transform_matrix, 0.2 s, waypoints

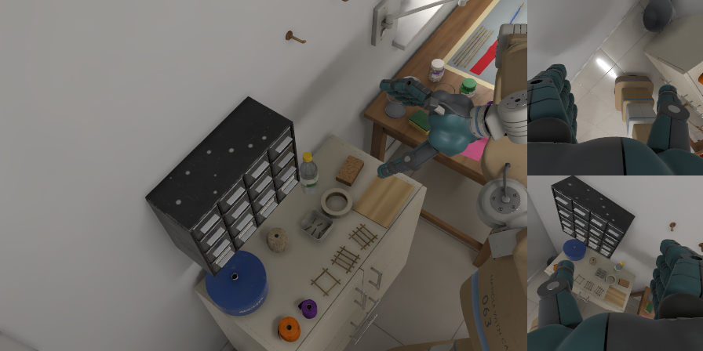R 258 -386 745, 69 -45 -56, -33 -89 31, 153, tips 0 -91 181, 43 87 184, 14 87 184, -14 87 184, -43 87 184. L 653 241 276, 0 0 -100, 0 -100 0, 156, tips 0 97 180, 43 -93 183, 14 -93 183, -14 -93 183, -43 -93 183. Camera 487 267 1653, 6 -54 -84, -99 9 -12
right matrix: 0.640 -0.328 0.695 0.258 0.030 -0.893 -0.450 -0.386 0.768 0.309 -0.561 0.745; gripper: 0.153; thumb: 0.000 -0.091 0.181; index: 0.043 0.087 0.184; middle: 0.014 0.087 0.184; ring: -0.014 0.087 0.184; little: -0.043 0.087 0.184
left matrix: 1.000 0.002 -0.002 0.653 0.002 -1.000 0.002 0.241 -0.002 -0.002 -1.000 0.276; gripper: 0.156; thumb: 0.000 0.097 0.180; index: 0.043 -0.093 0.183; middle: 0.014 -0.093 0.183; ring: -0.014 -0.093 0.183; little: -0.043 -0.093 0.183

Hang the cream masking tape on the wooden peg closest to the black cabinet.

right matrix: 0.712 -0.313 0.629 0.271 -0.005 -0.897 -0.441 -0.393 0.702 0.311 -0.640 0.730; gripper: 0.134; thumb: 0.000 -0.081 0.180; index: 0.043 0.076 0.184; middle: 0.014 0.076 0.184; ring: -0.014 0.076 0.184; little: -0.043 0.076 0.184
left matrix: 1.000 0.002 -0.001 0.653 0.002 -1.000 0.000 0.241 -0.001 0.000 -1.000 0.277
